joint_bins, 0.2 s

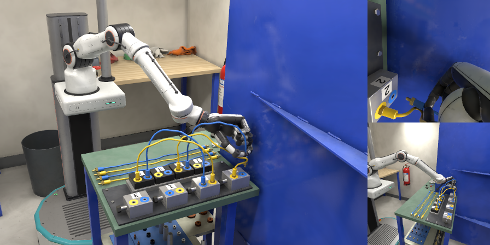R joints -21 62 64 -62 -36 -7, 887 419 139, 86 19 -47, -21 98 0, 0, tips 23 56 155, 27 73 157, 9 64 89, -14 61 79, -31 60 72. Torso joints 590. Base. Camera 1834 -302 787, -82 40 -41, 43 90 2

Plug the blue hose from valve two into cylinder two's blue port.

128 132 128 134 127 121 0 128 128 128 128 128 128 128 128 128 128 128 128 128 128 128 128 128 128 128
